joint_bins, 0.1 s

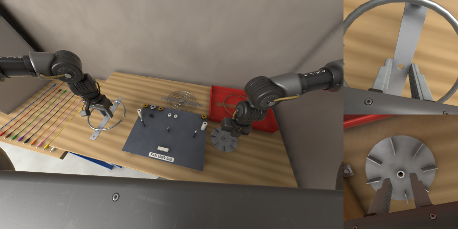R joints 103 37 -125 133 -63 -10 11, 381 -263 46, 0 0 -100, -18 -98 0, 32. L joints 106 52 -121 115 -70 2 -41, 457 368 75, 0 0 -100, 20 98 0, 30. Torso joints 749. Base. Head 3 55. Camera 122 4 584, 57 3 -82, 5 -100 0

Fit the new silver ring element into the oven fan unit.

128 128 128 128 128 128 128 72 138 127 130 132 122 136 135 0 128 128 128 128 128 128
